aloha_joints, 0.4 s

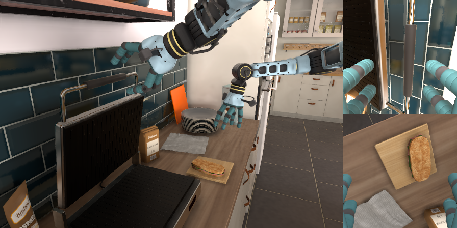R joints 31 70 -42 104 -104 73 139, 468 -340 192, 16 17 -97, 38 90 22, 112, tips 19 -66 131, 19 66 131, -19 66 131, -19 -66 131. L joints 117 32 -116 101 -133 55 88, 655 99 453, 87 -5 -49, 49 -3 87, 61, tips 19 39 131, 19 -39 131, -19 -39 131, -19 38 131. Torso joints 814. Camera 342 596 540, 36 -88 -31, -93 -37 -1
[2.048, 0.559, -2.033, 1.770, -2.329, 0.961, 1.539, 0.55, 0.019, 0.039, 0.131, 0.019, -0.039, 0.131, -0.019, -0.039, 0.131, -0.019, 0.038, 0.131, 0.545, 1.219, -0.735, 1.807, -1.817, 1.266, 2.421, 1.00, 0.019, -0.066, 0.131, 0.019, 0.066, 0.131, -0.019, 0.066, 0.131, -0.019, -0.066, 0.131, 0.814]

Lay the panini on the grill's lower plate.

[2.050, 0.558, -2.032, 1.772, -2.328, 0.963, 1.539, 0.55, 0.019, 0.039, 0.131, 0.019, -0.039, 0.131, -0.019, -0.039, 0.131, -0.019, 0.039, 0.131, 0.802, 0.952, -1.119, 1.725, -2.092, 1.323, 2.559, 1.00, 0.019, -0.066, 0.131, 0.019, 0.066, 0.131, -0.019, 0.066, 0.131, -0.019, -0.066, 0.131, 0.814]
